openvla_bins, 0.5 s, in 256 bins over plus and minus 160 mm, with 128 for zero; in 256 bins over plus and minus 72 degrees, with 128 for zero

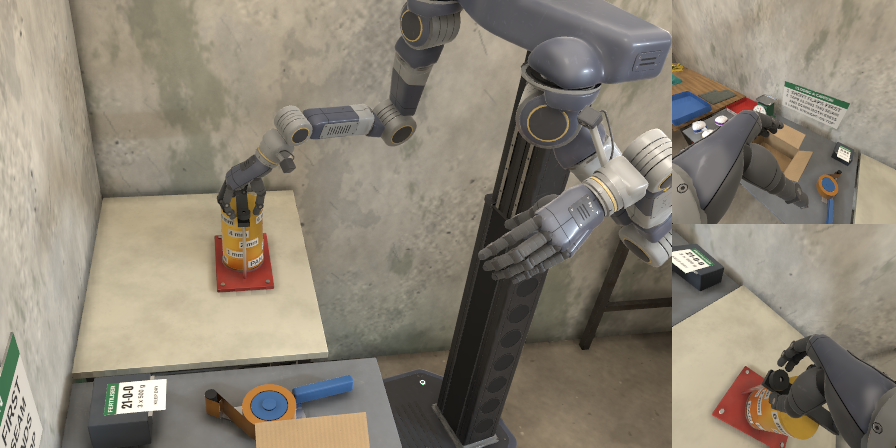R -213 -30 1569, -6 80 59, -97 9 -21, 40, tips 15 19 124, 24 74 125, 6 74 125, -10 41 62, -21 40 56. L 238 23 980, -69 38 61, 48 -40 78, 96, tips 15 12 123, 21 -106 124, 4 -106 125, -13 -107 122, -28 -104 102. Base. Camera 1132, 7 -80 -59

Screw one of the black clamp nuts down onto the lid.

128 129 128 133 61 78 106 128 128 128 128 128 128 128 128 128 128 128 131 128 128 130 128 128 128 128 128 128 255 128 128 128 128 128 128 128 128 128 128 128 128 128 128 128 128 128 128
